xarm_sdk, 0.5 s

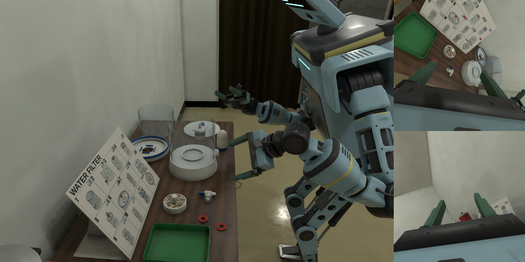R 453 -67 358, 61 55 57, 80 -45 -40, 68. L 417 355 277, 76 -30 -57, 10 -82 56, 104. Base. Camera 450 1092 761, 10 -88 -46, -100 -10 -3
right.set_servo_cartesian([453.1, -67.3, 357.7, -35.2, -45.3, -93.0])
right.set_gripper_position(525)
left.set_servo_cartesian([416.7, 354.8, 276.9, 135.5, -36.7, 37.2])
left.set_gripper_position(804)
base.move(0.0, 0.0, 0.0)

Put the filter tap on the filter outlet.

right.set_servo_cartesian([476.2, -24.4, 344.4, -54.1, -39.0, -79.7])
right.set_gripper_position(448)
left.set_servo_cartesian([444.3, 318.7, 226.0, 143.3, -21.0, 47.1])
left.set_gripper_position(772)
